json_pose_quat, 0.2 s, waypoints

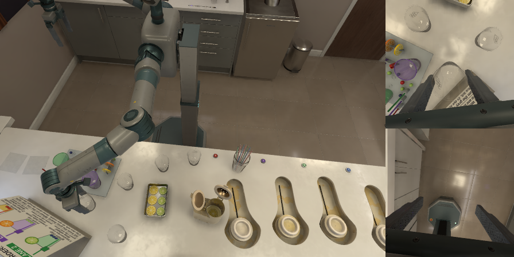R 621 2 396, 0 0 -100, 0 -100 0, 128. L 261 874 205, 0 0 -100, -49 87 0, 75. Base. Camera -222 1100 1202, 4 -55 -83, -100 -9 1
{"right": {"position": [0.621, 0.002, 0.396], "rotation": [0.001, 1.000, 0.000, -0.001], "gripper": 0.128}, "left": {"position": [0.261, 0.874, 0.205], "rotation": [0.002, 0.251, -0.968, 0.000], "gripper": 0.075}, "base": [0.000, 0.000, 0.000]}

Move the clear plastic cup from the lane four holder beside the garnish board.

{"right": {"position": [0.621, 0.001, 0.396]}, "left": {"position": [0.269, 0.864, 0.151], "rotation": [0.002, 0.246, -0.969, 0.000], "gripper": 0.074}}
